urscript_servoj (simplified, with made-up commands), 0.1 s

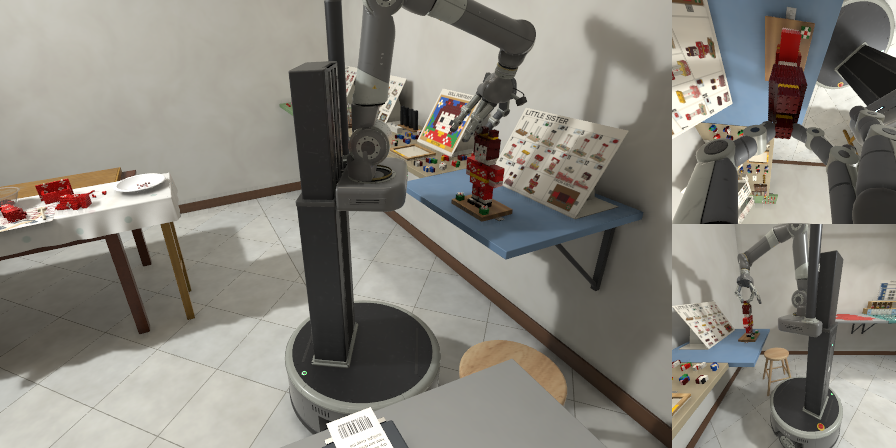R joints 1 0 15 115 -6 87 126, 406 181 1065, -20 28 -94, -81 -58 0, 17, tips 0 -22 175, 30 94 176, 0 18 178, -30 97 176. Torso joints 684. Base. Camera 209 -1232 1427, -19 87 -45, 98 18 -7
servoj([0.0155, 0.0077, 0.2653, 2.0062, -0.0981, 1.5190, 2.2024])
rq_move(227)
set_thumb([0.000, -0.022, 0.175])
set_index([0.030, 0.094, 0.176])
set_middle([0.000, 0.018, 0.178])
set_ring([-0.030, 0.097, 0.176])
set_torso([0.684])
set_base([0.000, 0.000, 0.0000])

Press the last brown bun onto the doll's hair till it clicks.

servoj([0.0152, 0.0091, 0.2653, 2.0119, -0.0932, 1.5086, 2.2033])
rq_move(233)
set_thumb([0.000, -0.023, 0.175])
set_index([0.030, 0.095, 0.176])
set_middle([0.000, 0.019, 0.178])
set_ring([-0.030, 0.096, 0.176])
set_base([0.000, 0.000, 0.0001])
